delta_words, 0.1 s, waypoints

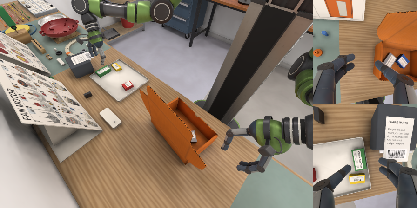R -315 490 674, -19 98 0, -67 -13 73, 64, tips 0 -41 145, 12 40 147, -12 41 147. L 233 435 132, -41 90 -16, -60 -13 79, 46, tips 0 32 145, 12 -31 147, -12 -32 147. Base. Camera 1391, 1 80 59, 100 -1 0

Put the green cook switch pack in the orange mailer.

R right 21 down 57 away 3 tipaway 3 ccw 2 tipright 4 close 6t500503500i500497500m500496500 L right 1 near 1 tipaway 0 open 1t500501500i500500500m500500500 B500500500
